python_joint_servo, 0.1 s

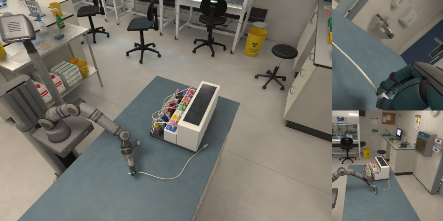R joints -23 51 -14 74 120 -43 -74, 662 13 895, 23 -22 -95, 64 -70 32, 3, tips 12 32 103, 22 45 105, 6 51 107. Torso joints 525. Base. Camera 1097 -364 1977, -34 60 -72, 87 48 -1
arm.servo_j([-0.402, 0.890, -0.247, 1.300, 2.090, -0.757, -1.290])
arm.gripper.move(0.003)
arm.move_thumb(0.012, 0.032, 0.103)
arm.move_index(0.022, 0.045, 0.105)
arm.move_middle(0.006, 0.051, 0.107)
torso.move(0.525)
base.move(0.000, 0.000, 0.000)

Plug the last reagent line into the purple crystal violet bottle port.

arm.servo_j([-0.415, 0.967, -0.418, 1.302, 1.831, -0.500, -1.105])
arm.gripper.move(0.000)
arm.move_thumb(0.018, 0.067, 0.082)
arm.move_index(0.015, 0.027, 0.096)
arm.move_middle(0.003, 0.027, 0.094)
